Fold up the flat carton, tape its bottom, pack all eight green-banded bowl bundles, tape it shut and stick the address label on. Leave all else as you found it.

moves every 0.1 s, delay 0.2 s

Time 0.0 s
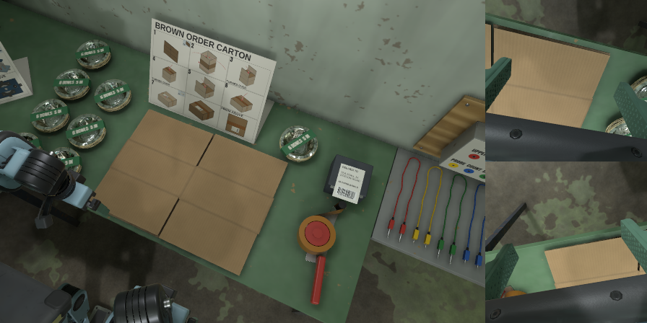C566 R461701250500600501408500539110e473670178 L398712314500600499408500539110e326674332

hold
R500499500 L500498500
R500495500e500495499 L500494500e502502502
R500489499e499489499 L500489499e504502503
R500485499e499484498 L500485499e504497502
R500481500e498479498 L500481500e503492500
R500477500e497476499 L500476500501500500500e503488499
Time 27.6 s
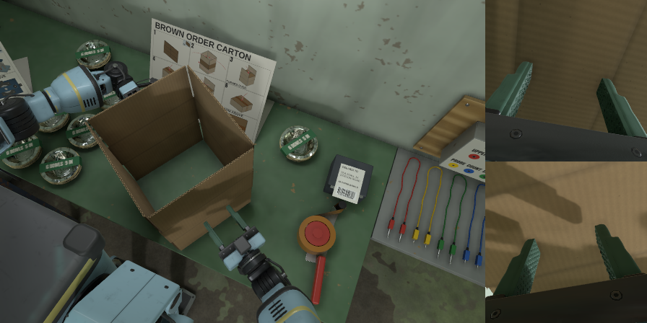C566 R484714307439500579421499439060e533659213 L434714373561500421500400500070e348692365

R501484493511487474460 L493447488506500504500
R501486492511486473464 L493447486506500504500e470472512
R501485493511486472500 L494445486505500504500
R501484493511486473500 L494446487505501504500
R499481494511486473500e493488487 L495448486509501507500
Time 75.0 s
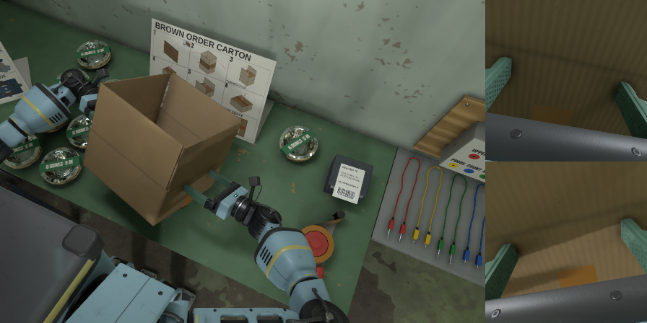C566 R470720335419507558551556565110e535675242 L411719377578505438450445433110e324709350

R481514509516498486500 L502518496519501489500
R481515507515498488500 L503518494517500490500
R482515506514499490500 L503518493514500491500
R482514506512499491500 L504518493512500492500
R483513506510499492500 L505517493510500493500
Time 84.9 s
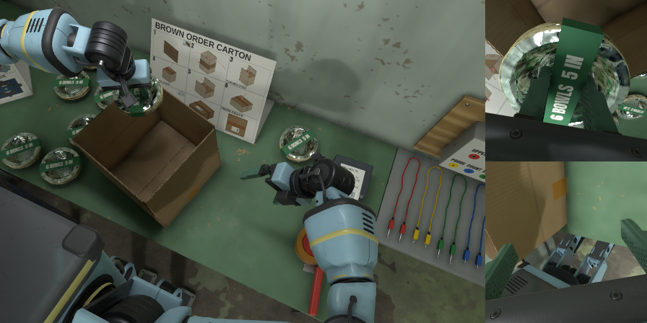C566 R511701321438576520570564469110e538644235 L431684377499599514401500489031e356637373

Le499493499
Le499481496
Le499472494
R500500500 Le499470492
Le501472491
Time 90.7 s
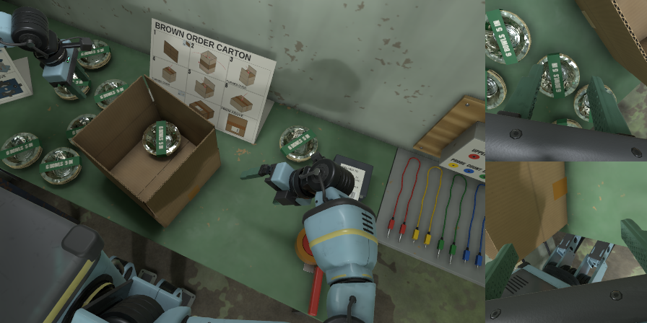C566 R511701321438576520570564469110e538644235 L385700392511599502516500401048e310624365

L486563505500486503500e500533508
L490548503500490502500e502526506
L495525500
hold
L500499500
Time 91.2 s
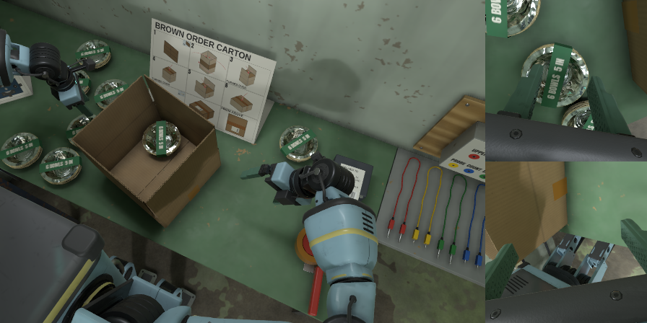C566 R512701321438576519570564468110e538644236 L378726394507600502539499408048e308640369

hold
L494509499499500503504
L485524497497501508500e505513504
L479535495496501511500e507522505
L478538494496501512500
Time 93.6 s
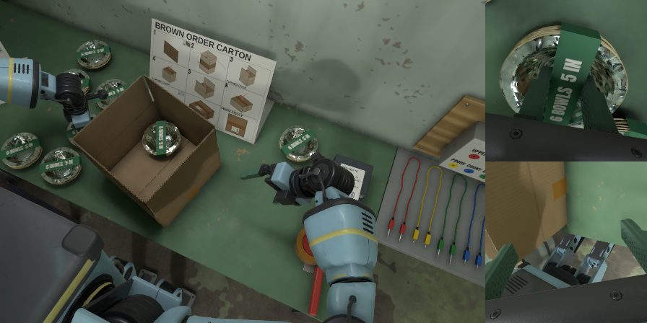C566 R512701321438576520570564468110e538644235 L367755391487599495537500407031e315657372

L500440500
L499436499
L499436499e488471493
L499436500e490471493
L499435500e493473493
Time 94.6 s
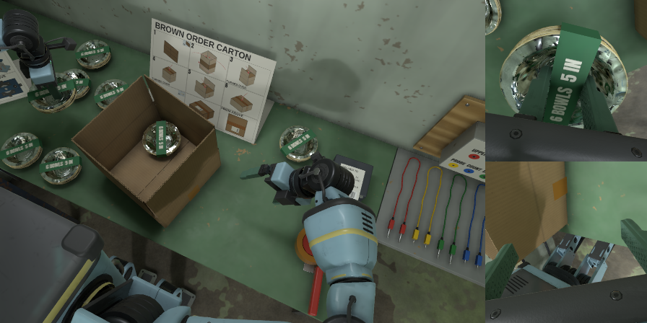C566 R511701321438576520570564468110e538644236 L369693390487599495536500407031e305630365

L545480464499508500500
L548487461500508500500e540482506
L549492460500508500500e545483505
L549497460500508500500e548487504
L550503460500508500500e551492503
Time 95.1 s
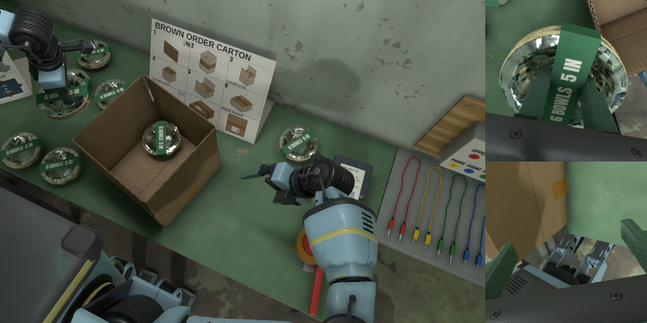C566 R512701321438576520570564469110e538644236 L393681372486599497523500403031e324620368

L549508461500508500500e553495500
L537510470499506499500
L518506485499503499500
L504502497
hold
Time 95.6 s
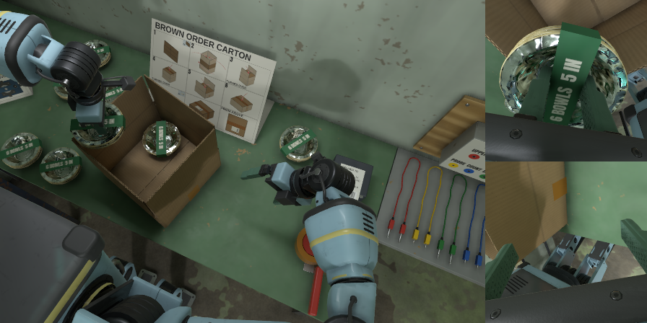C566 R512701321438576520570565468110e538644236 L414684355486599498511500401031e346618368

hold
hold
hold
Le501489495
Le502479490
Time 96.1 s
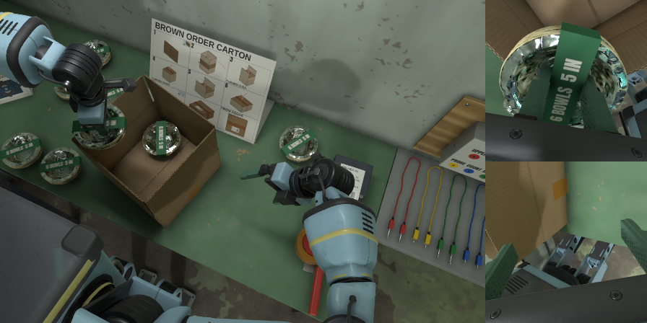C566 R512701321438576520570564468110e538644236 L414684355486599498511500401031e346618368

Le504474486
Le505473484
Le505475484
Le503482488
hold
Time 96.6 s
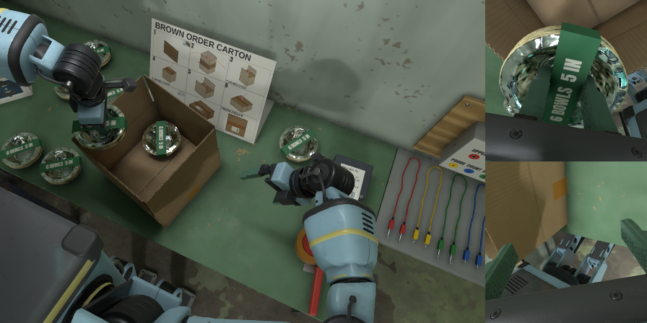C566 R512701321438576520570564468110e538644236 L414684355486599498511500401031e348605361

hold
hold
hold
L500504500
L500526501
L500550501
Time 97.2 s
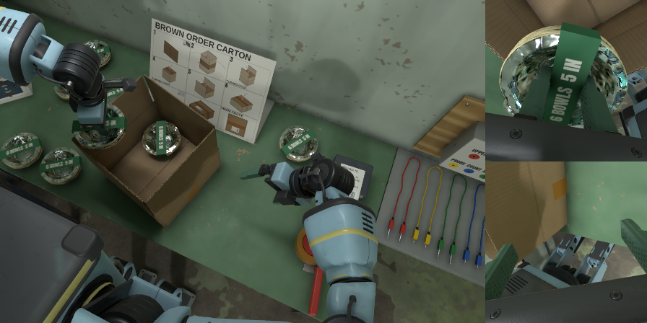C566 R512701321438576520570564469110e538644236 L413684355487599498511500401031e349604360

L500562501
L501562501e520527511
L500562500
L500562499
L500561500e514545512
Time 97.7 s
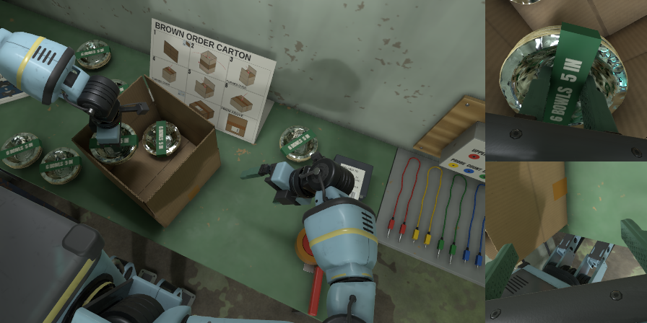C566 R512701321438576520570564468110e538644236 L413715355486599498511499401031e358618367

L500561500e508555514
L498557501e502555511
L496552501e497553508
L495536502e495536504
L493524501
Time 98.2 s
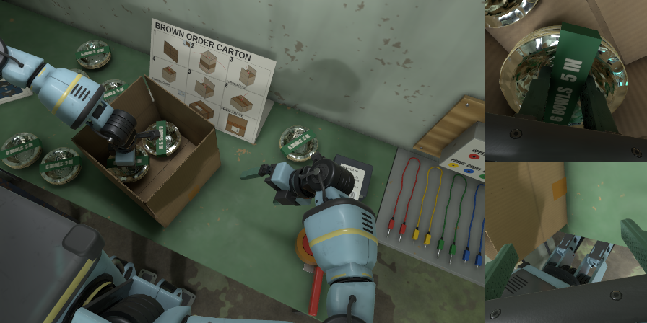C566 R512701321438576520570564469110e538644235 L413746355486599498511500401031e361645372

L496511501
hold
hold
hold
L500500500500500500517
hold
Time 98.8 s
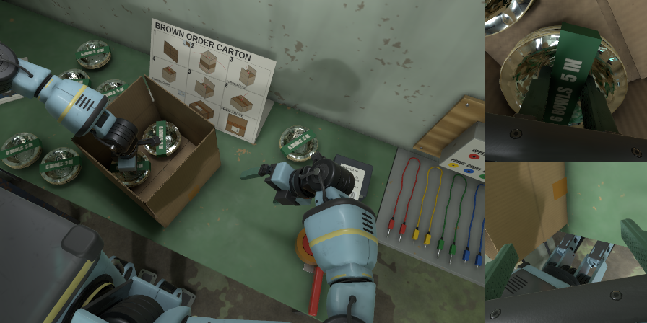C566 R512701321438576520570564468110e538644235 L411753356486599498511500401031e361650373

hold
hold
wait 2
L500485500
L499457500
L499436500
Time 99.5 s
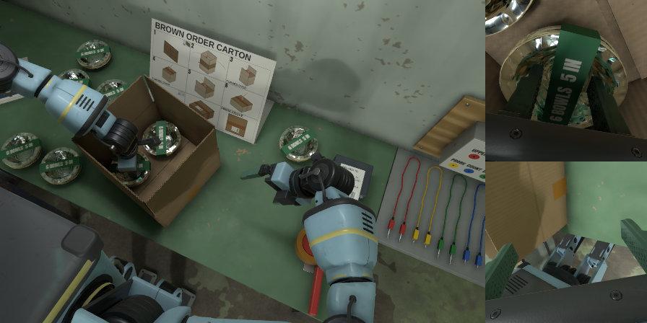C566 R512701321438576520570564468110e538644236 L411752355486599498511500401048e360649373

L499431499
L499431499e484457494
L500430500e484458492
L500430499e484462490
L499430499e483465489
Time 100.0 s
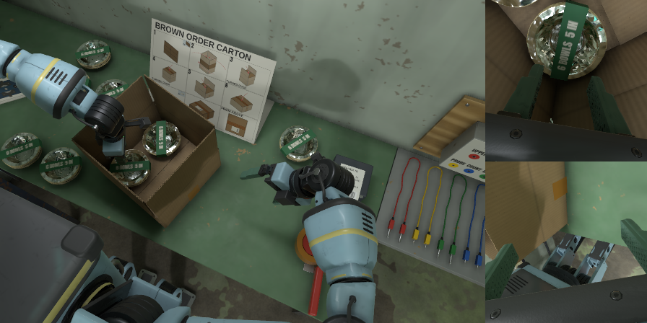C566 R511701321438576520570564468110e538644236 L411718356487599499511500401048e350626371

L487441503500499498500
L466461510501497494500
L447479516501496491500
L438492519501495490500e413511488
L436500519501495491500e414520481
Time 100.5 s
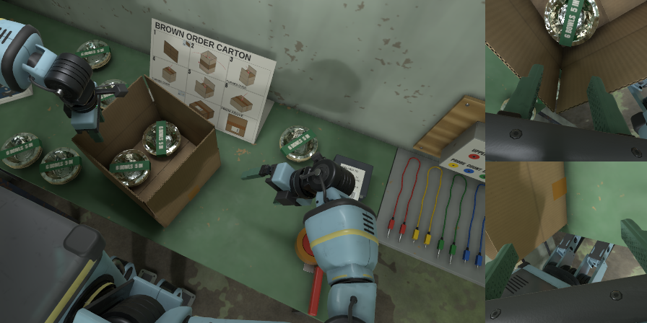C566 R512701321438576520570565469110e538644235 L402689358493600500514501401048e326615366

L436502518501495493500e417526473
L436507518501495495500
L436511519501495497500
L438521519500495498500
L443533517500495500500
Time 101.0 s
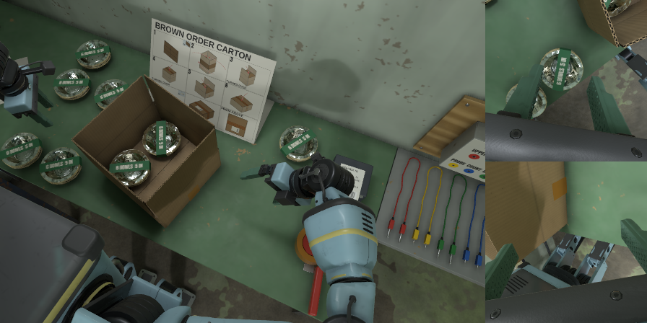C566 R512701321438576520570565468110e538644235 L367690368508600502523500403048e284632351

L449544515500496501500
L455552513500496502500
L458556512500496502500
L459556512500497502500
L468544510500498502500
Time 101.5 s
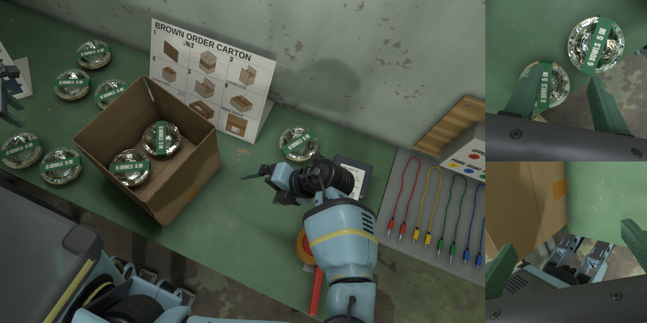C566 R512701321438576520570564468110e538644235 L339711375509600502531499405048e267651334

L484521505500499501500
hold
L501500500
hold
L494509497499499503504
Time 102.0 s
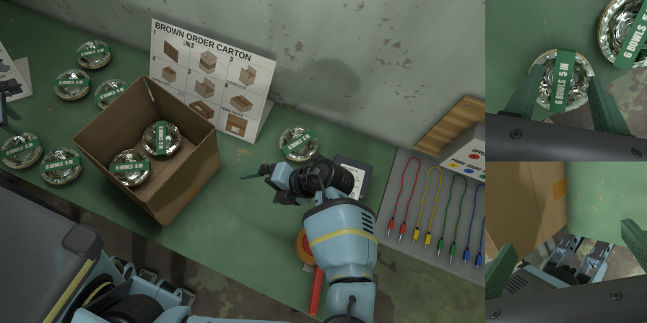C566 R512701321438576520570564469110e538644235 L328726378507600502533500406048e266654330

L484524493497497508500
L478535490496495511500
L478537490496495511500
L482535492496496509500
L489533495498498506500e509504512
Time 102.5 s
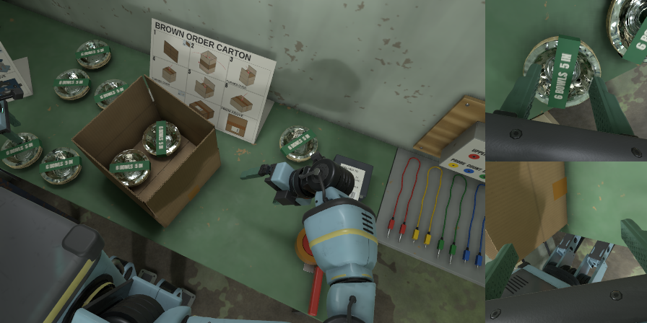C566 R512701321438576520570564468110e538644235 L322737374495600498538500408052e267654334

L495531498499499503500
L498531498
L500523500
L500510500
L500502500
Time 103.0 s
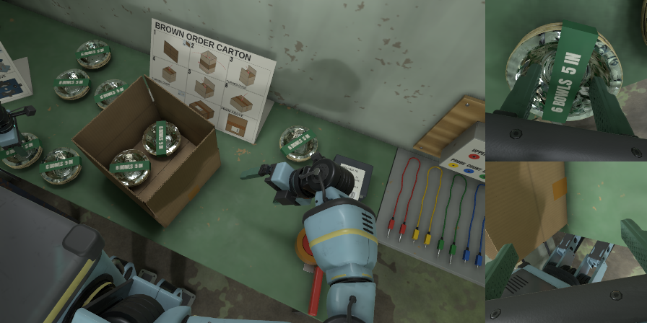C566 R512701321438576520570564468110e538644235 L317754372487599494541499409052e272656340

hold
hold
L501482501
L503462502501500498500
L510452504503500494500
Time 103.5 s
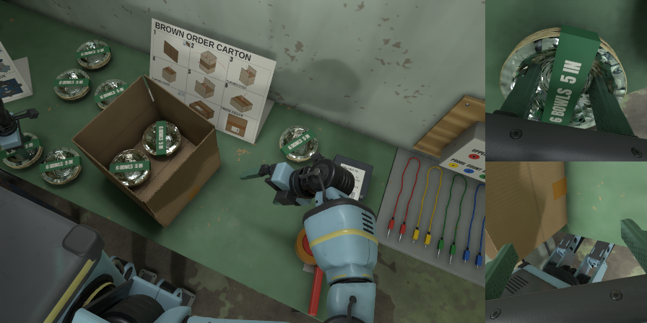C566 R512701321438576519570564468110e538644236 L317752372488599494541499409052e271656339

L516454506504500491500
L520455508505500489500
L519459509505500488500
L512474505503500492500
hold
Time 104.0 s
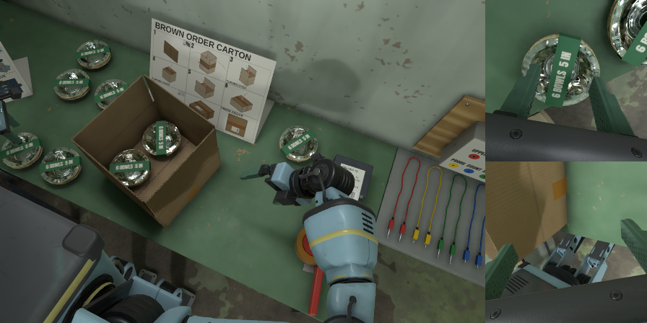C566 R512701321438576520570564468110e538644235 L325728376504600502541500409052e265654329

hold
L500500501
hold
hold
L491516496498500505500
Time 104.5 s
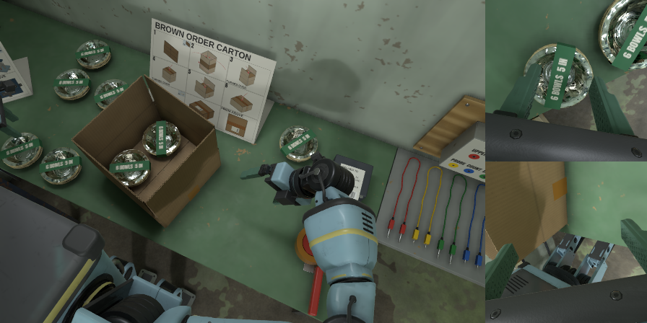C566 R512701321438576520570564468110e538644235 L327726377507600503541500409052e264654328

L482533493496500510500
L479540492495500512500
L482537493495500511500
L488534494497500508500
L493532497499500504500
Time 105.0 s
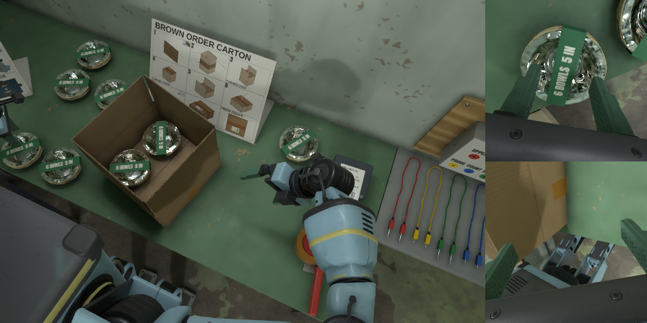C566 R511701321438576520570564468110e538644235 L319741374491600496541500409052e267655334

L497530499
L499526499
L500516499
L500505500500500500500
hold
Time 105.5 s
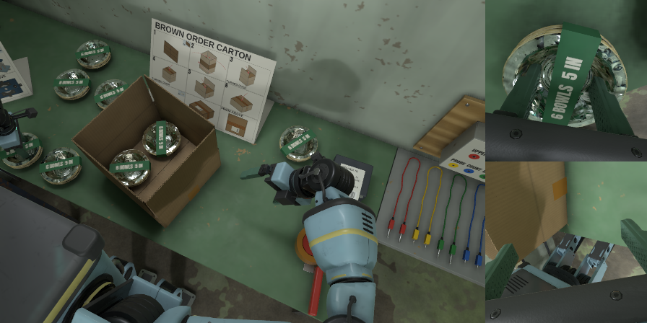C566 R512701321438576520570564468110e538644235 L317755372487599494541500409052e271657340

hold
L500501500500500500490
L500501500500500500490
L501500500500500500480
hold
hold
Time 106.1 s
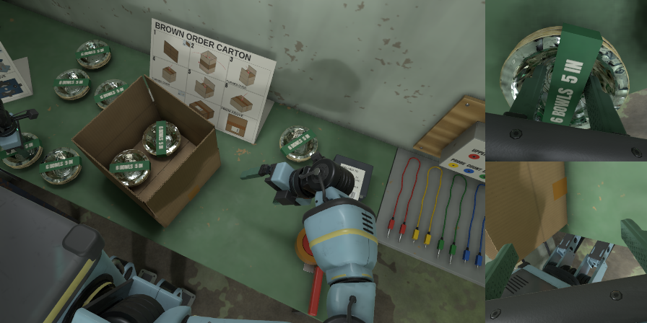C566 R512701321438576520570564468110e538644235 L317755372487599494541500409035e271657340

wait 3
L500496500
L499473501
L499447501
L499435499
L499433498
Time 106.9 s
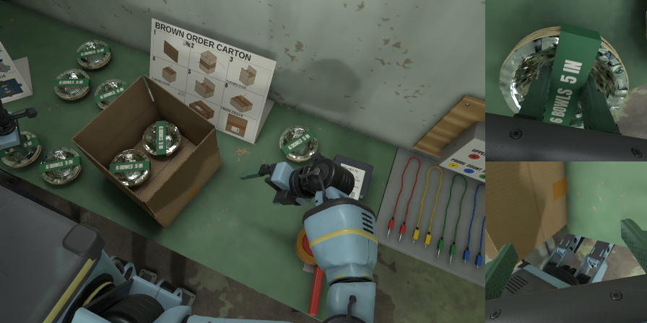C566 R512701321438576520570564468110e538644235 L317747373488599495541500409031e268655335

L499433499
L500433500
L501434499499499501500
L505435497499498501500
L519441493499494500500
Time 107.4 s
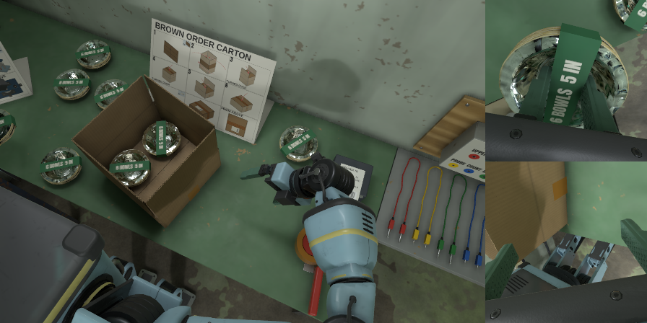C566 R512701321438576520570564468110e538644235 L317711373488599495541500409031e264652327

L535450489499489500500
L550465485499485501500e523481539
L559479482499483501500
L563487480500481500500
L564492479499480499500
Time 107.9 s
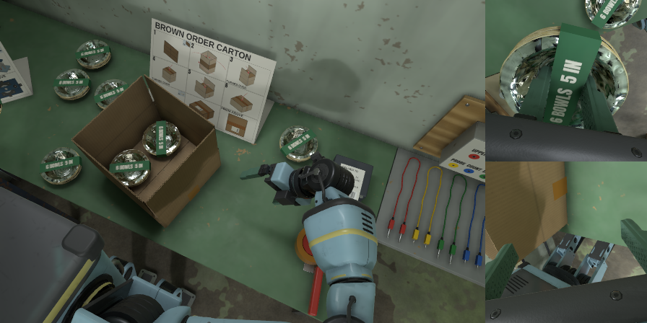C566 R511701321438576520570564468110e538644235 L334686368488599492557500418031e274644343

L565493479499480499500
L565494479500480499500e552476535
L566496479500480500500e555475531
L565497480499480499500e559479526
L566499480499480499500e562483522
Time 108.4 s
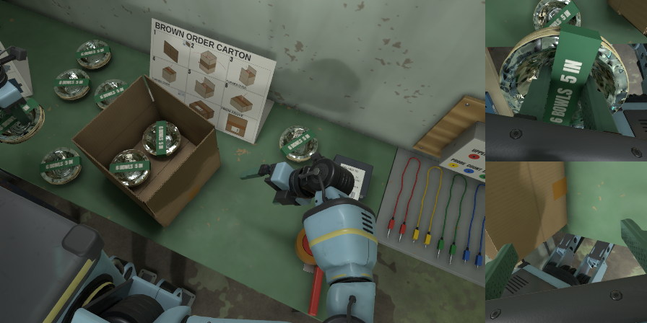C566 R511701321438576520570564469110e538644236 L368681357492599489582501443031e299632363

L565499480500480499500e564484516
L566499479500480499500e564486511
L566502479500480499500e564488506
L566505480499480499500e565491501
L566506480500480499500
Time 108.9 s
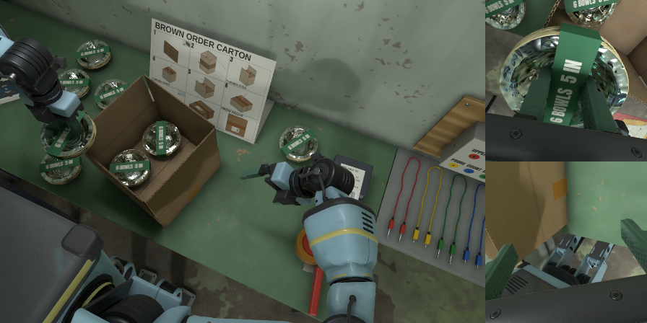C566 R512701321438576520570564468110e538644236 L403681347496599487597500475031e333624371

L566506480500480499500
L561507481500482499500
L538506488500488499500
L514503496
hold
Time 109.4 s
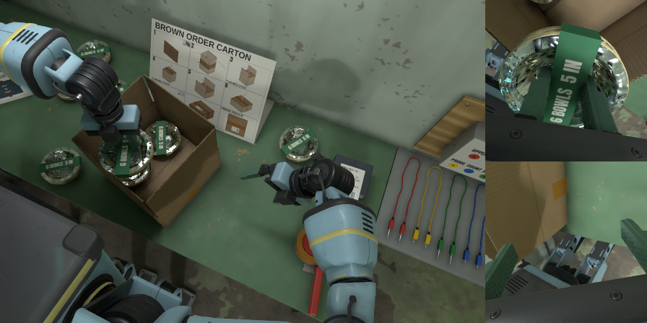C566 R512701321438576520570564469110e538644235 L435684338501599486600501509031e362622367

hold
L501526500
L501552500
L501564500
L501562501
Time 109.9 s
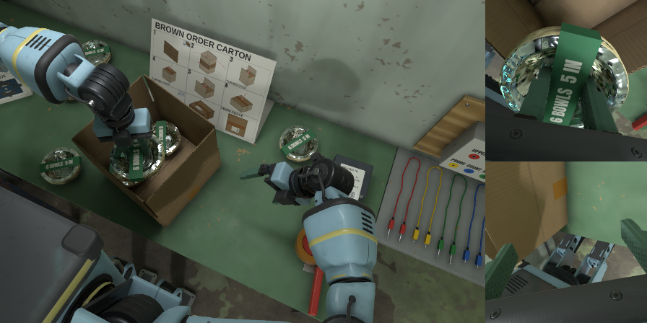C566 R511701321438576520570564469110e538644235 L437691337502599486599500511031e364627368

L500563500
L500562500
L500562500e510533500
L500561500e510533498
L500557498e510533496
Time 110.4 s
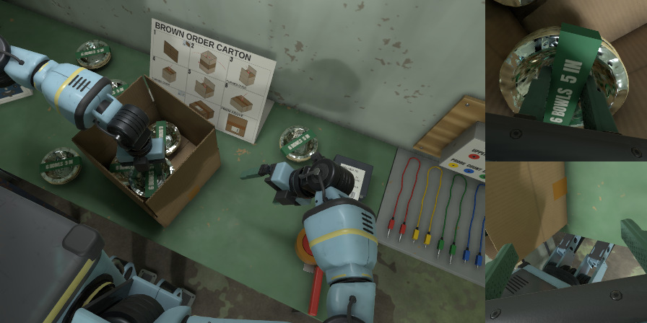C566 R512701321438576520570564469110e538644235 L437725337501599486599500511031e369646370

L501550496e510530495
L501537494e508522495
L500524492
L500510495
hold
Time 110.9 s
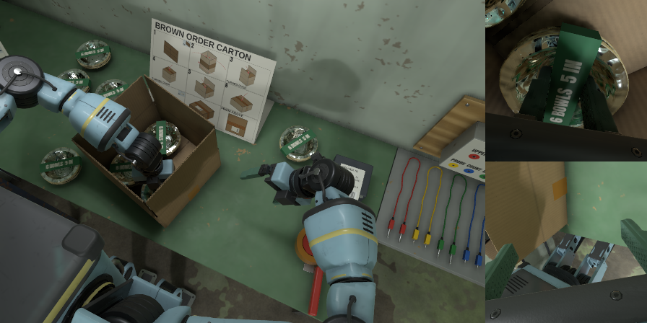C566 R512701321438576520570564468110e538644235 L437751335501599486599500511031e374659368

L500500500499500500500
hold
hold
L500500499500500500517
hold
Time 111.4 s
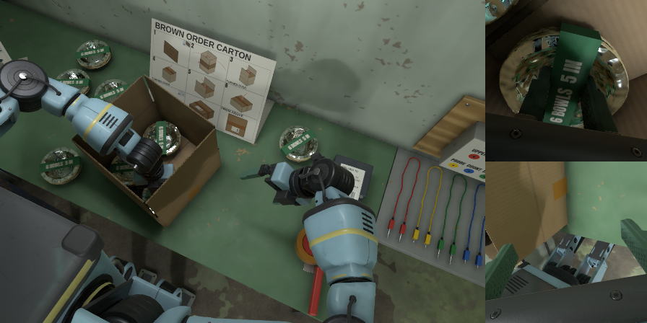C566 R512701321438576520570564468110e538644236 L437753334502599486599500511031e374660368

hold
hold
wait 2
L500495500
L500471501
L500446501
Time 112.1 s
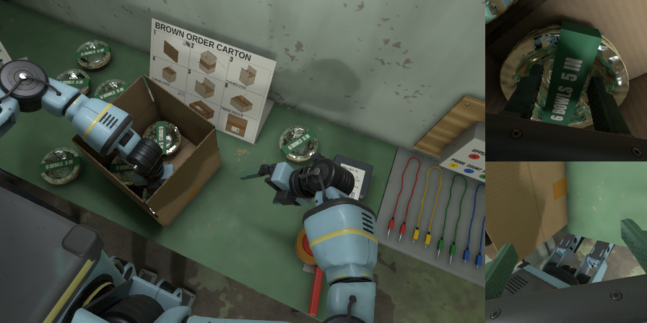C566 R512701321438576520570564468110e538644236 L437752334502599486599500511048e374660368

L500433501
L499433499
L500432499e490458500
L500432500
L500432500
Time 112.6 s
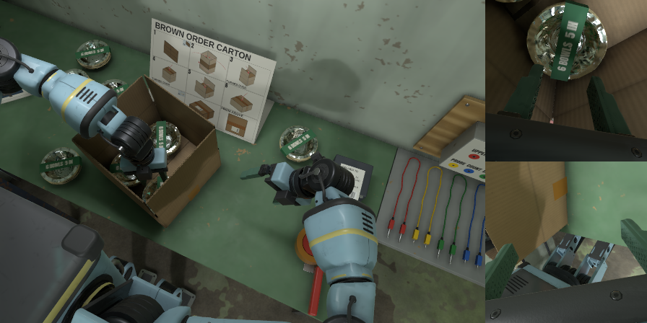C566 R511701321438576520570564468110e538644236 L437719334502599486599499511048e368640370

L496435501501502500500
L479449508504512500500
L460467516507523499500
L445485522510531498500
L438496525511535498500
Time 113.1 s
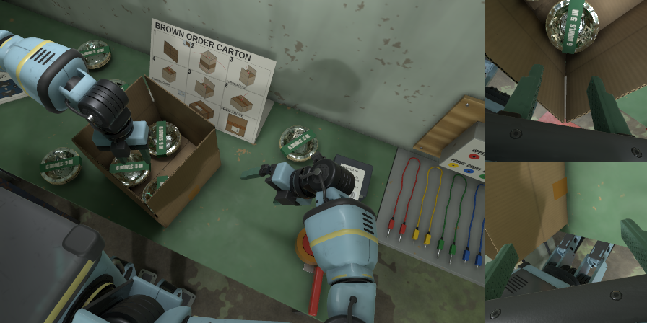C566 R512701321438576520570565469110e538644235 L429690338501600491600498494048e356624369

L436502525509536498500e430505504
L436504525508537498500e425510498
L437506524506537498500e420518492
L438509523503536498500e418525484
L441519522502535499500e423531477
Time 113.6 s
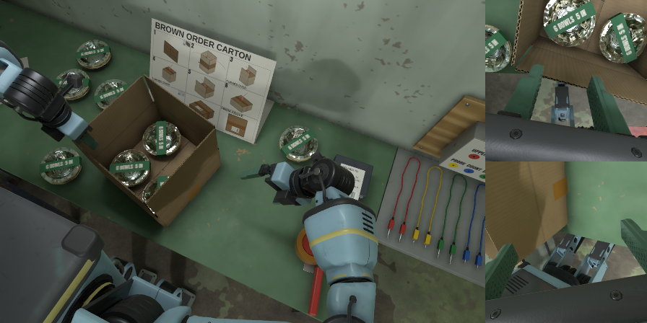C566 R512701321438576520570565468110e538644235 L395690350506600506575499433048e318628369

L446530519502532500500e434533473
L459544514501524501500e454530477
L471557510500517502500
L480562508500513503500
L483561506499510503500
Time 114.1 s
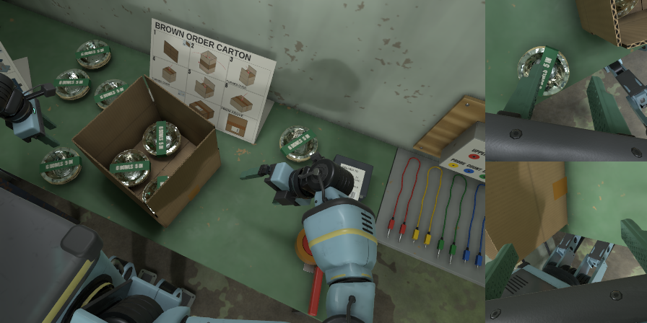C566 R511700321438576520570564469110e538644235 L370709359510599503533500406048e288644357

L490538503499506502500
L496514501
hold
hold
L490516499499499505504
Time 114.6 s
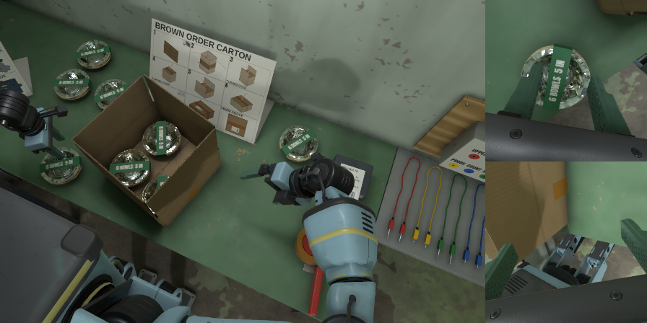C566 R512701321438576520570564469110e538644236 L365726360507600501523499403048e287651357

L479532498498499511500e506507506
L475538497497499512500e509509507
L479535497498499511500
L485534498499499508500
L492532499499500504500
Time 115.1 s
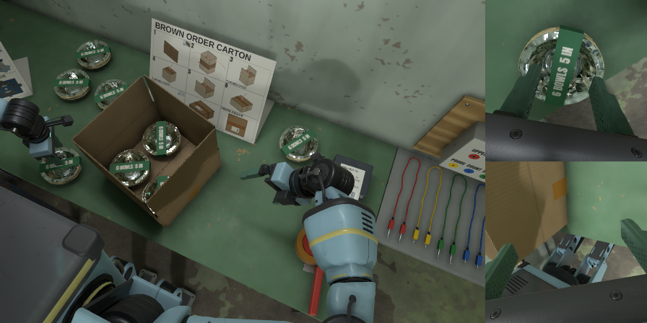C566 R512701321438576520570564469110e538644235 L355740359491600497525500403052e290655359

L496531499499500502500
L499527500
L500517500
hold
hold
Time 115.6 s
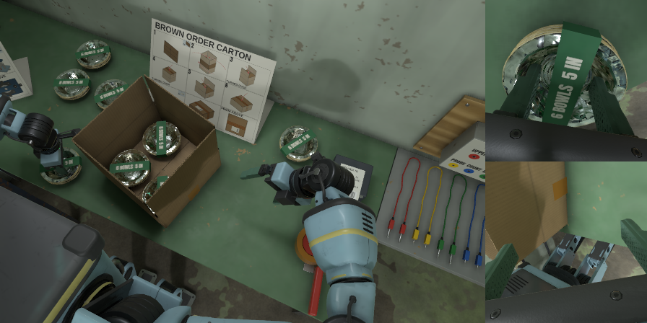C566 R512701321438576520570564468110e538644235 L353755358486599496525500403052e294662362

hold
L500501500500500500490
L500501500500500500490
L500500500500500500483
hold
